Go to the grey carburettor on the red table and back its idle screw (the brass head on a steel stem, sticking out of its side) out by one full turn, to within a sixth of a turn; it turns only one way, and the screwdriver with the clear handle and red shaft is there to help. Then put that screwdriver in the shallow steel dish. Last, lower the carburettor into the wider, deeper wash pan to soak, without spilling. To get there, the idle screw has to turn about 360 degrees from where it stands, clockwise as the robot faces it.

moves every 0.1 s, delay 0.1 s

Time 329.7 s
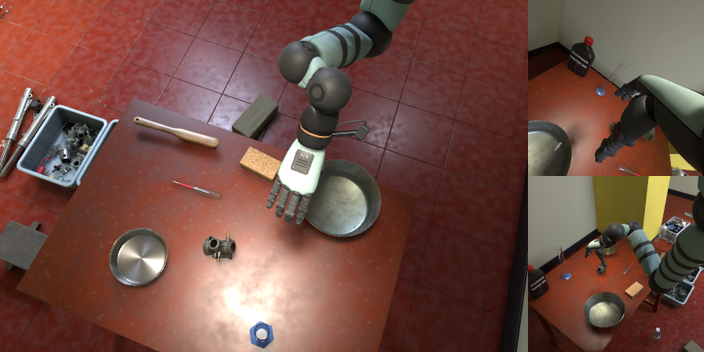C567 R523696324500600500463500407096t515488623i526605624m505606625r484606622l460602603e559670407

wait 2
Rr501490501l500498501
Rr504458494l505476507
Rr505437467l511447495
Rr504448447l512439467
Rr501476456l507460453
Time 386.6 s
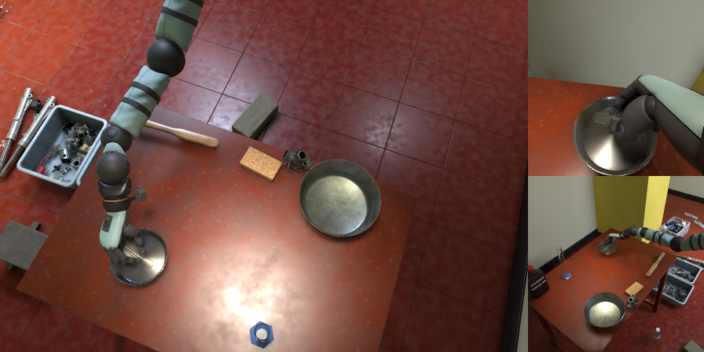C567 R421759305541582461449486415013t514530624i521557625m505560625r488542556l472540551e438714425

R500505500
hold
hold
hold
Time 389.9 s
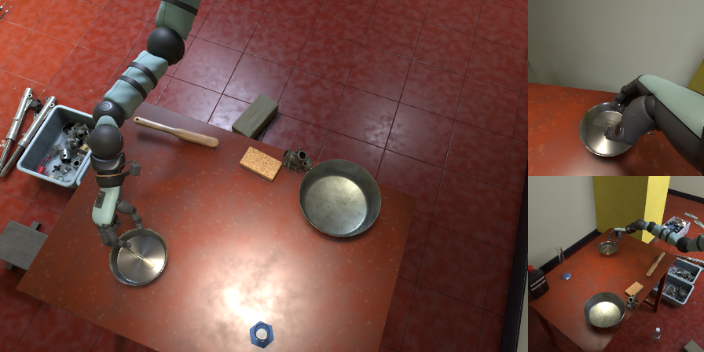C567 R421744320541583461449486415037t515521624i523572625m505572625r489540566l473538559e438714439

B485495500
hold
hold
hold
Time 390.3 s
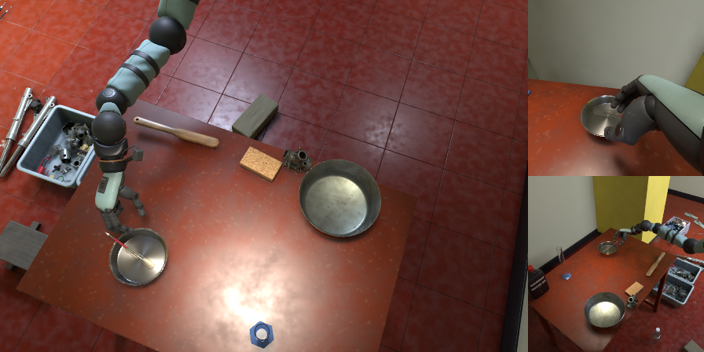C567 R421744323541582461449485415037t515521624i523572625m505572625r489540566l473538559e438714443

hold
hold
hold
R516495510499500501500
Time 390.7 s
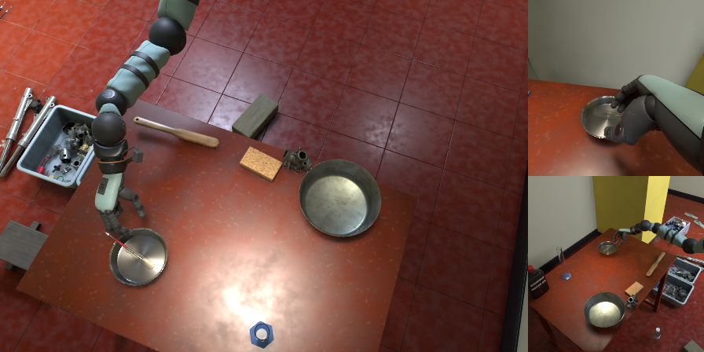C567 R421744323541582461449485415037t515521624i523572625m505572625r489540566l473538559e438714443

R533491521499501503500i500501500m500501500
R543492527499501503500t500496500i500504500m500504500
R544490527498501503500t500499500i500501500m500501500
R543490526498501502500t500497500i500503500m500503500
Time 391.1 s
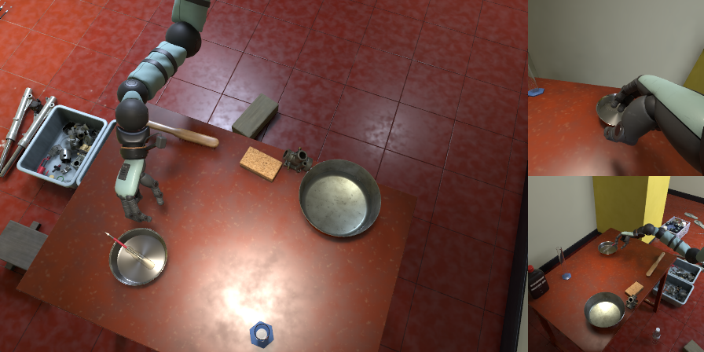C567 R437739333537583458448481417041t515519624i523575625m505575626r489540566l473538559e449729453

R546493527498500501500t500495500i501505500m500505500
R546494527498500501500t500492500i501508500m500508500
R545495527498500500500m500506500
R546497527498500499500
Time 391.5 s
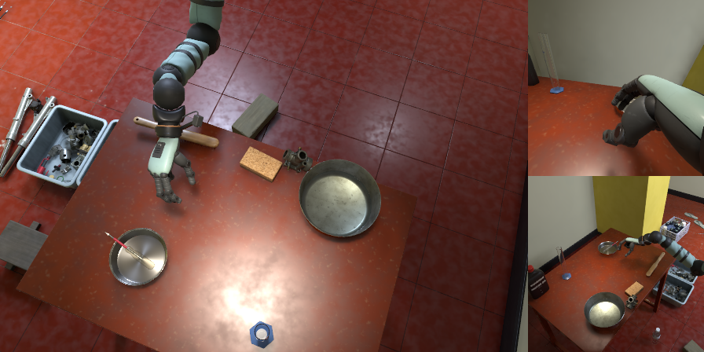C567 R457736345535582455448478418054t515513624i524581625m505582626r489540566l473538559e461739464

R545498526498500498500i500501500
R545499526499500498500
R544500526500499497500
R545502527500499496500
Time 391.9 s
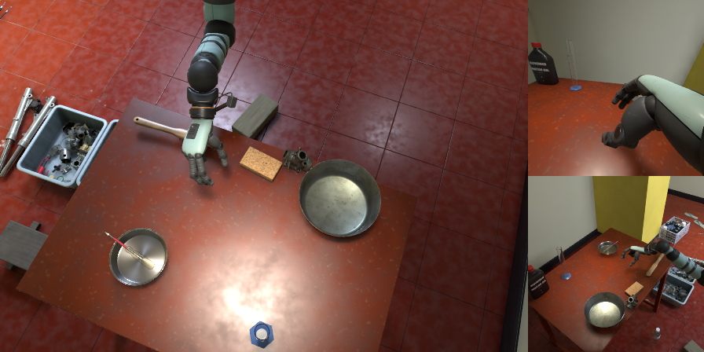C567 R477736357538580454447478418056t515511624i524582625m505582626r489540566l473538559e471745475

R544504527500499496500
R544505527500499496500
R543506526500499495500
R542508525501498494500
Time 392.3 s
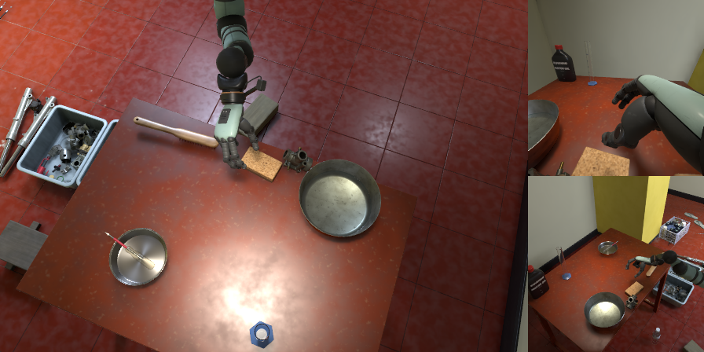C567 R497737369544577454447481417056t515511624i524582625m505582626r489540566l473538559e479748485

R541509525502498494500
R540510523502498494500
R539512520502497494500
R532516511502498496500
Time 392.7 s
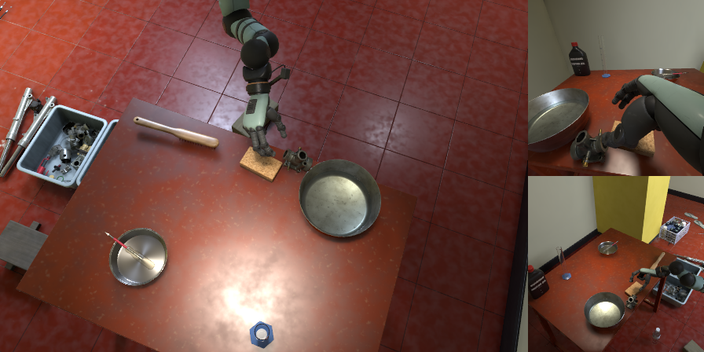C567 R515742379553574458449488415056t515511624i524582625m505582626r489540566l473538559e482750491

R524518499501499498500
R515514494
hold
hold
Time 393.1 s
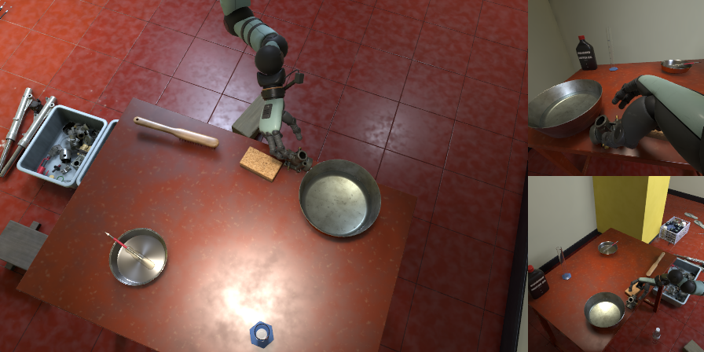C567 R522748378554573459449490414056t515511624i524582625m505582626r489540566l473538559e483750492

hold
hold
R500500500
R501502499
R505508495
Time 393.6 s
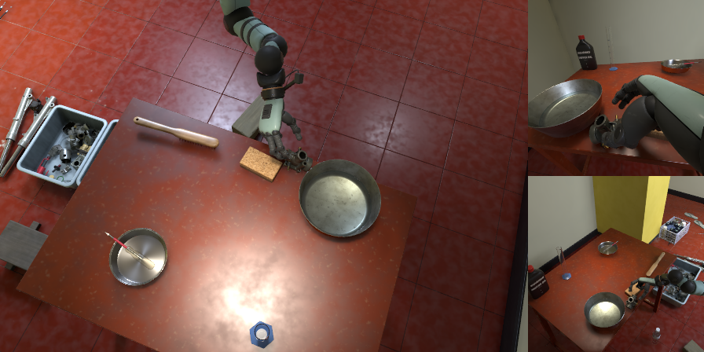C567 R522748378554573459450490414056t515511624i524582625m505582626r489540566l473538559e483750492

R509512493
R510512493
R509511494
R507510494
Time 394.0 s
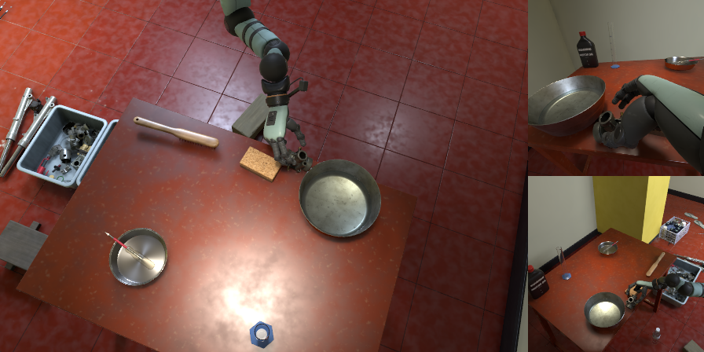C567 R526753375554573459449490414056t515511624i524582625m505582626r489540566l473538559e484749491

R506508495
R503504498500500499500
R501501500
hold
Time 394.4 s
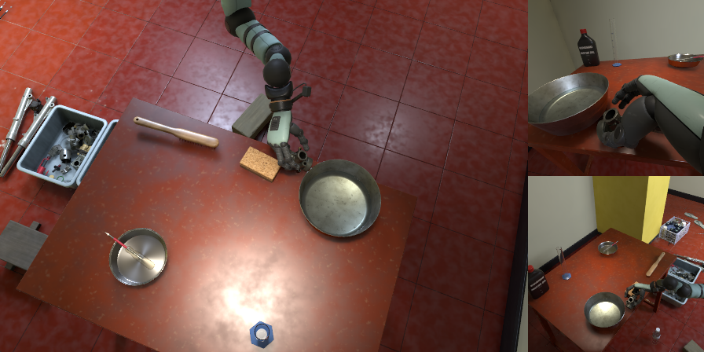C567 R528755374555573459450490414056t515511624i524582625m505582626r489540566l473538559e484749491

Rt500503500i500498500m500497500
Rt500505500i500495500m500495500
Rt500505500m500495500
Rt500505500i500495500m500495500
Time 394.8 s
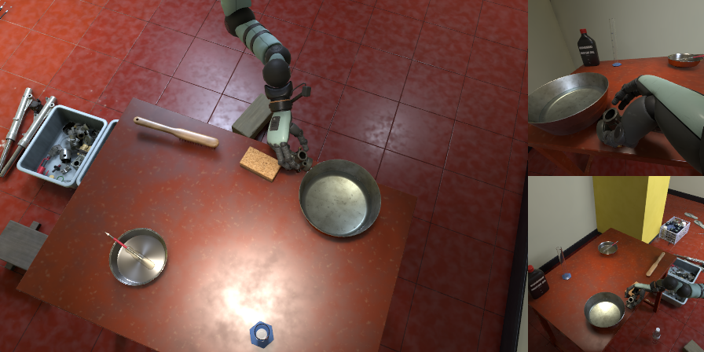C567 R528755374555573459450490414049t515515624i523578625m505578626r489540566l473538559e484749491

Rt500504500i500495500m500495500
Rt500504500i500495500m500495500
Rt500504500i500495500m500494500
Rt500504500i500495500m500494500
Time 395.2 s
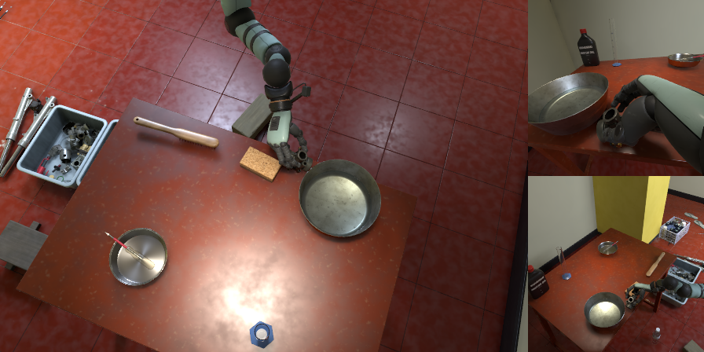C567 R528755374555573459450490414038t515520624i523573625m505572626r489540566l473538559e484749491

Rt500504500i500496500m500494500
Rt500504500i500495500m500494500
Rt500505500i500496500m500494500
Rt500505500i500495500m500494500
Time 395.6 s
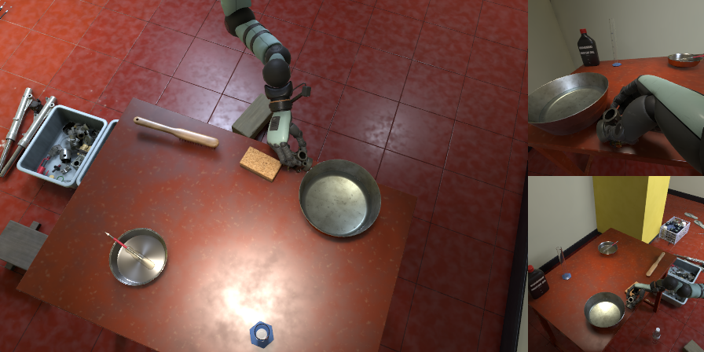C567 R528755374555573459450490414027t515524625i522567625m505565626r489540566l473538559e484749491

Rt501500500i500495500m500499500
Ri500495500m500500499
Ri500495500
Rt500501500i500497500
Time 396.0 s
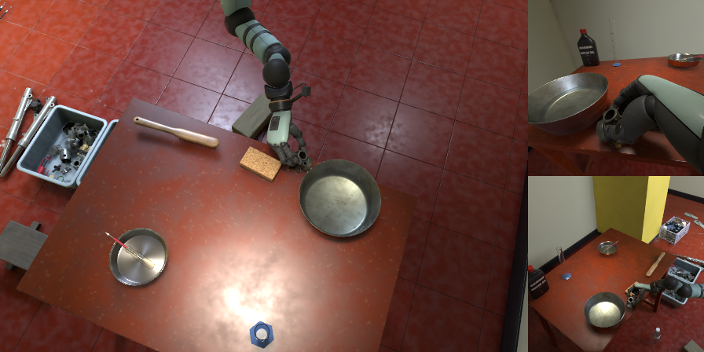C567 R528755374555573459450490414025t515523625i522562626m505565626r489540566l473538559e484749491

Rt500509498i500498499m500496499
Rt501516496i500496498m500492498r500500497l500500498
Rt502522494i499492497m500490496
Rt502520495r500500497l500500497
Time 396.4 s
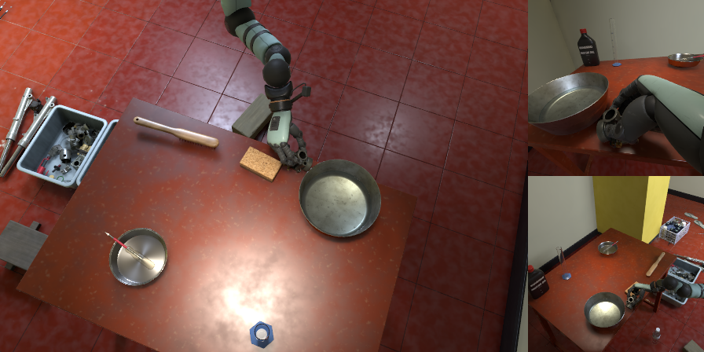C567 R528755374555573459450490414022t515526624i522562625m505564625r489540564l473538558e484749491

Ri499491497m500490496r500500497
Rl500500498
Rr500500497l500500498
hold
Rr500501497l500501498
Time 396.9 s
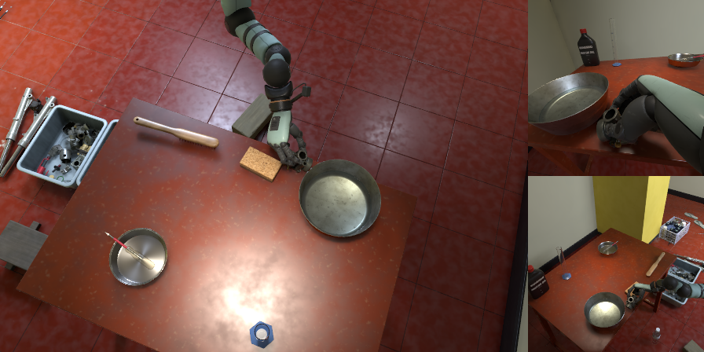C567 R528755374555573459450490414022t515526624i522562625m505563625r489540559l473538554e484749491

hold
Rr500501498l500501498
R499500500
Rr500501498l500501498
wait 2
R501496502
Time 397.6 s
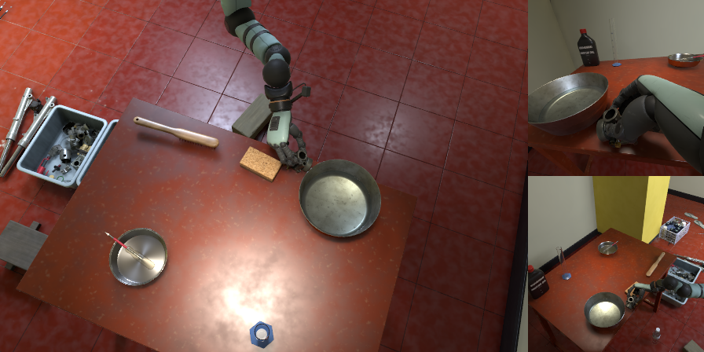C567 R528755374555573459450490414022t515526624i522562625m505563625r488542556l472540551e484749491

R502491504
R503482504
R502476502
R501470501
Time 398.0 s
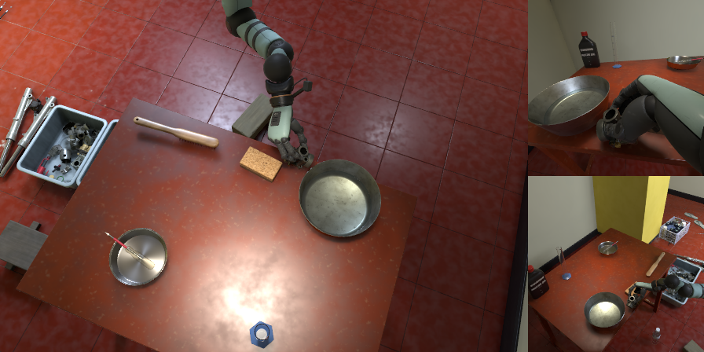C567 R528749376555573459449490414022t515526624i522562625m505563625r488542556l472540551e486749489

R501466501
R501465501
R501468501
R501481500
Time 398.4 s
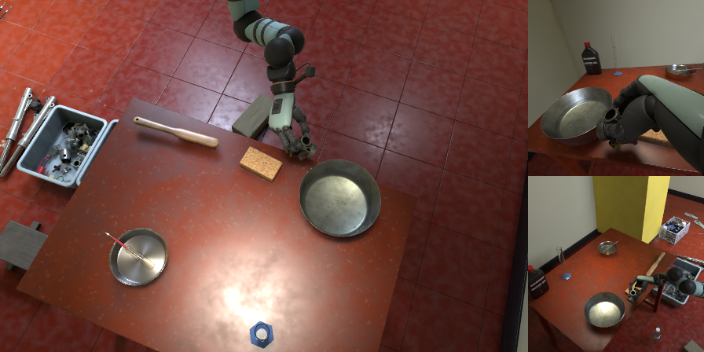C567 R529734376555573459449490414022t515526624i522562625m505563625r488542556l472540551e494745480

R501494500
hold
hold
hold
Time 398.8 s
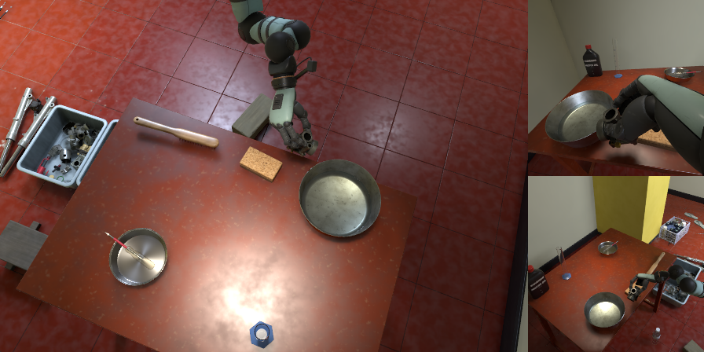C567 R529733377555573459450490414022t515526624i522562625m505563625r488542556l472540551e495744479

hold
R500499499
hold
R500500499
hold
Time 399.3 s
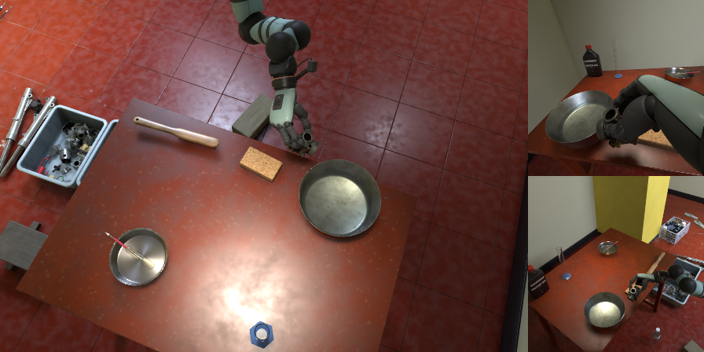C567 R529733376555573459450490414022t515526624i522562625m505563625r488542556l472540551e495744479

hold
hold
R511495485501500501500
R521491471501500503500
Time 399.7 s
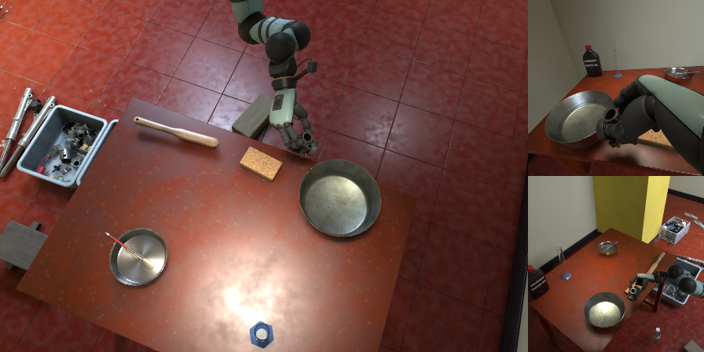C567 R530733374554574460450490414022t515526624i522562625m505563625r488542556l472540551e497742476

R527489463501500503500
R525494465502500503500
R524498466502500503500
R525499465502500502500
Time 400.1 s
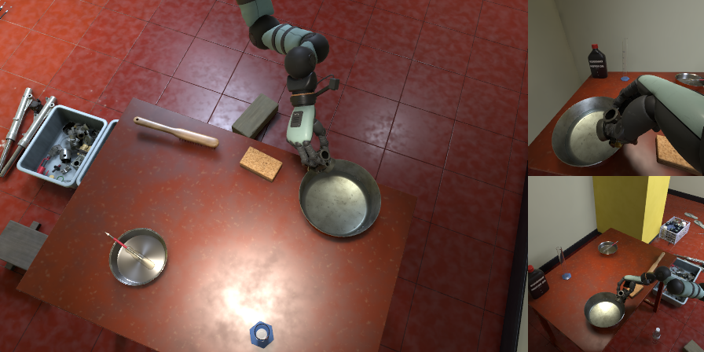C567 R542730359551577462450490414022t515526624i522562625m505563625r488542556l472540551e506733464

R525501466502500502500
R523504468502500503500
R518513476
R511522485500500501500
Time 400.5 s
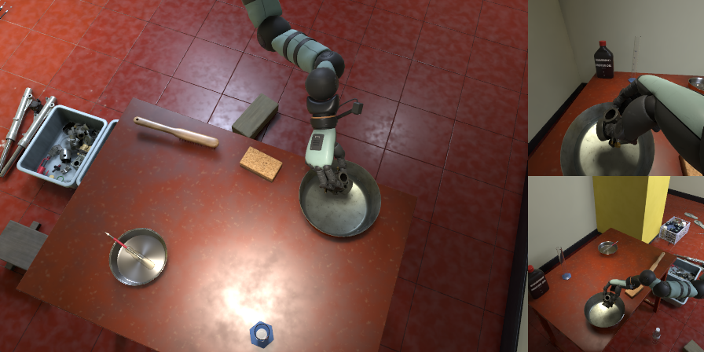C567 R552733345548580464451491413022t515526624i522562625m505563625r488542556l472540551e511724455

R503529494
R500528498
R499521500
R500516500
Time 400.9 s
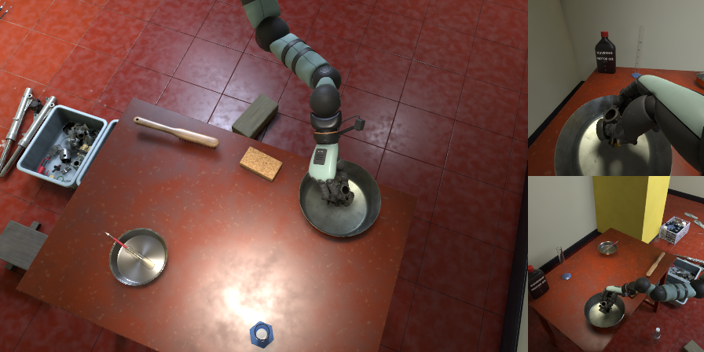C567 R553744343548580464451491413022t515526624i522562625m505563625r488542556l472540551e508727457

R500514500
R500514500
R499512500
R500511500
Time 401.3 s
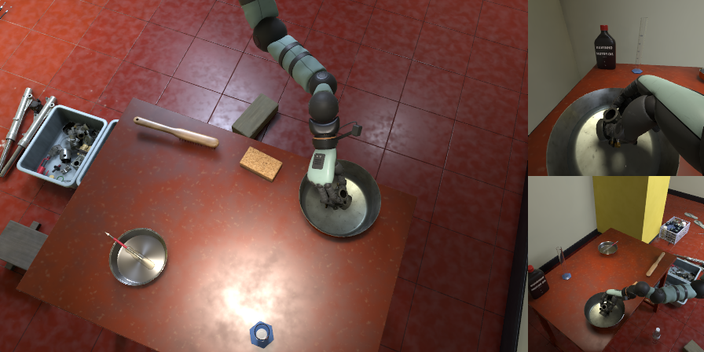C567 R553751343548580464451491413022t515526624i522562625m505563625r488542556l472540551e507728458

R500509500
R500507500
hold
hold
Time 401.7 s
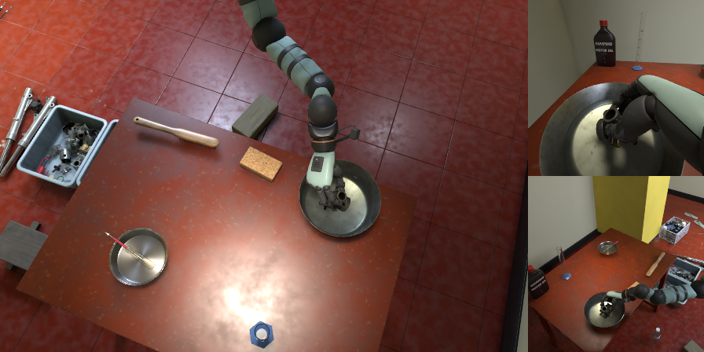C567 R553754343548580464451491413022t515526624i522562625m505563625r488542556l472540551e506729459

Rm500489496r500501500l500501499
hold
R500500500t501514496i500494498m500492496
Rt500505499i500498500m500497499l500499501
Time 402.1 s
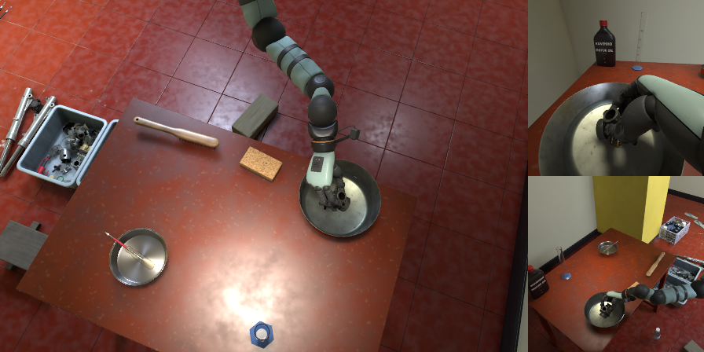C567 R553754343548580464451491413022t515526624i522562625m505563625r488543556l472540550e506729459

Rt500499500i500501500m500501500r500499500
hold
Ri500501500m500501500
Rt501500500i500501500m500501500
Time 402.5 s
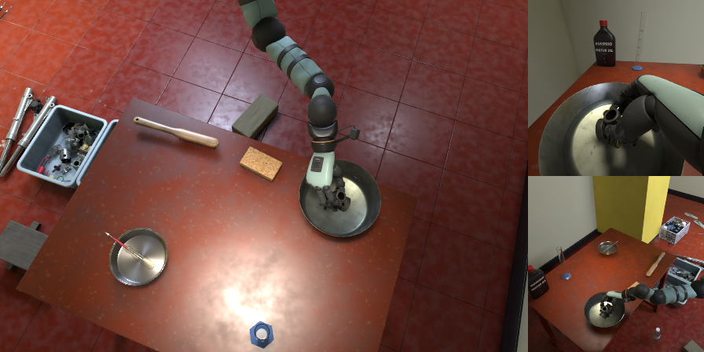C567 R553754343548580464451491413025t515524625i522563625m505565626r488542556l472539551e506729459

Rt500497500i500503500m500503500
Rt500494500i501508500m500508500r500499503l500499502
Rt500491500i501511500m500510500r500499505l500499504
Rt500491499i501513500m500512499r500499505l500499505
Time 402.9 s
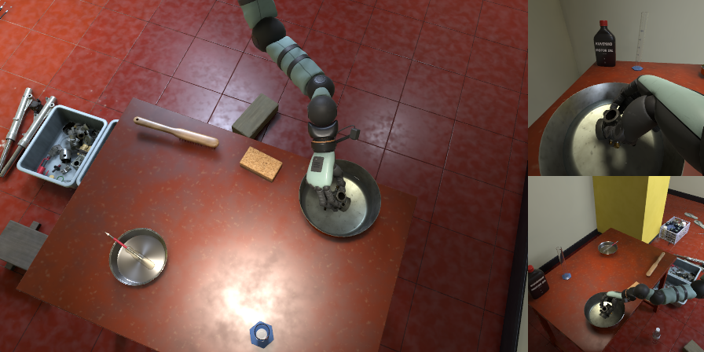C567 R553754343548580464451491413037t515519625i523570625m505572626r488541558l473539553e506729459

Rt500493500i501510500r500499506l500499505
Rt500497500m500505500r500499505l500499504
Rr500499504
hold
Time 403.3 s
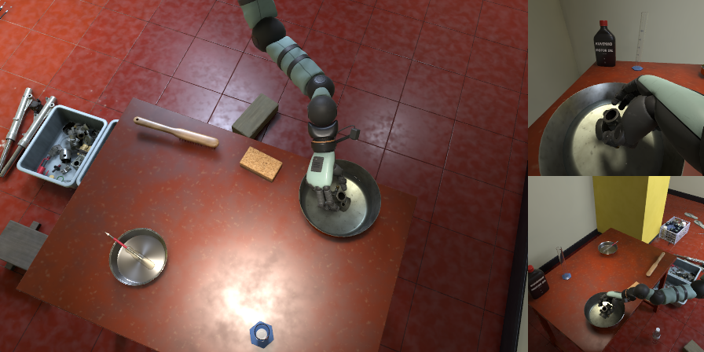C567 R553754343548580464451491413053t515513624i523580625m505580625r489540565l473537559e506729459

R500499500r500500501l500500501
R501494500r500500501
R501487500
R500483500
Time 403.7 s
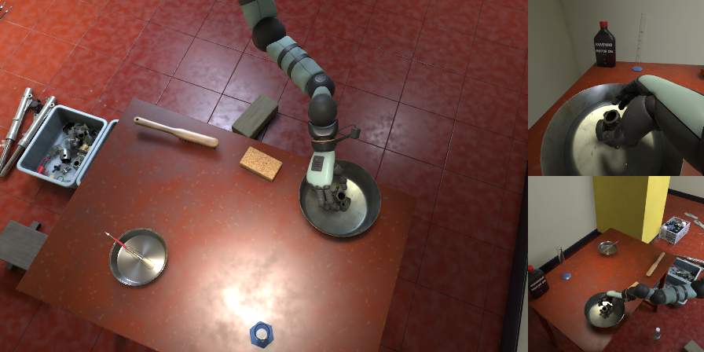C567 R553751343548580464451491414053t515513624i523580625m505580626r489540566l473537560e507729458

R499482500
R497476502
R494470504
R490467508
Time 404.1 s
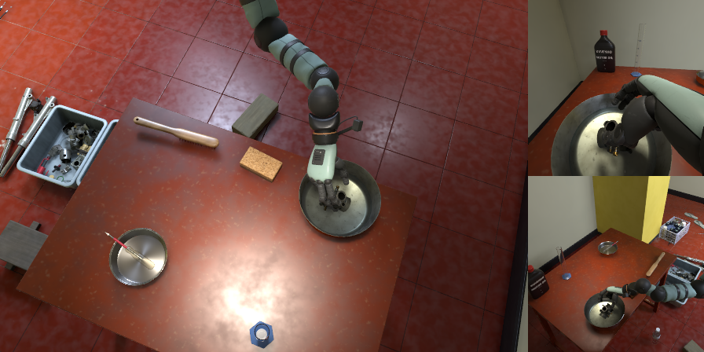C567 R551740344548580464451491413053t515513624i523580625m505580626r489540566l473537560e508727457

R485467511
R481469514
R477471516
R474471518
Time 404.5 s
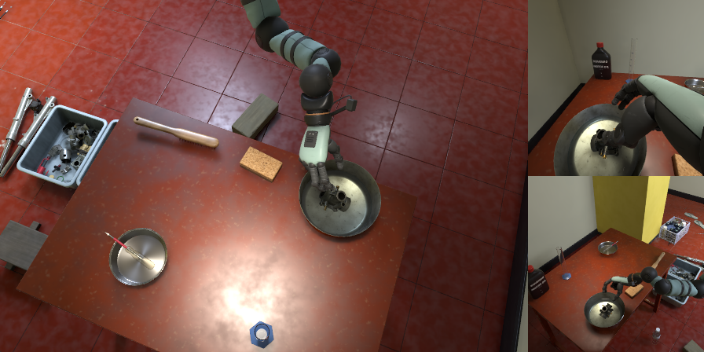C567 R543726351548580464451491413053t515513624i523580625m505580626r489540566l473537560e509726457

R475473517
R486484510
hold
hold
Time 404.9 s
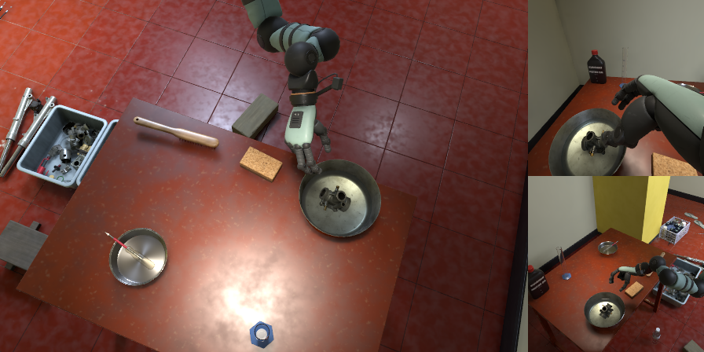C567 R537719355548580464451491413053t515513624i523580625m505580626r489540566l473537560e510724454

hold
hold
R499500500
hold
hold
